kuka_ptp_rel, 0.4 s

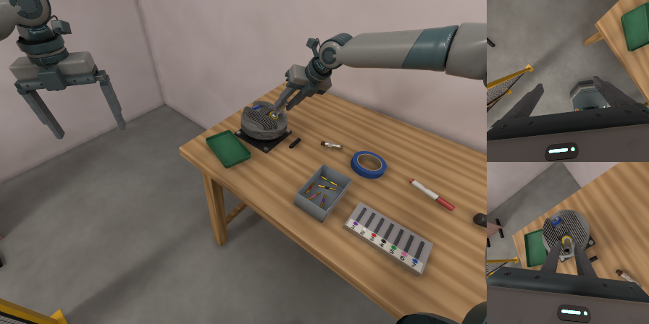R joints 105 48 -119 83 101 -42 -142, 792 -325 168, 46 27 -85, -3 -95 -32, 34. L joints 99 36 -86 88 97 -99 52, 663 225 270, 0 0 -100, 0 -100 0, 128. Torso joints 698. Camera 135 -20 624, 67 -17 -72, -24 -97 0

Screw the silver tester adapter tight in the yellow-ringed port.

R: PTP_REL {A1 -0.18, A2 -0.32, A3 0.54, A4 -0.90, A5 1.29, A6 -1.32, A7 -0.94}
